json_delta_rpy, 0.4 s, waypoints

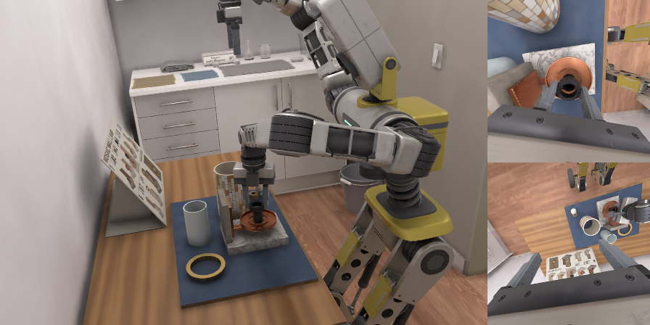R 369 -305 1318, 0 0 -100, 0 100 0, 110. L 376 -28 922, 0 0 -100, -95 31 0, 43. Base. Camera 531 1052 1551, -11 -90 -42, -99 15 -8

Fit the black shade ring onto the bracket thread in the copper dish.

{"right": {"position": {"x": -0.1, "y": 0.1, "z": 0.0}}, "left": {"position": {"x": -0.6, "y": 0.2, "z": -3.1}, "rotation": {"roll": 0.0, "pitch": 0.0, "yaw": -0.2}, "grip": 0.34}, "base": {"forward": -0.2, "left": 0.0, "turn_left": 0.0}}
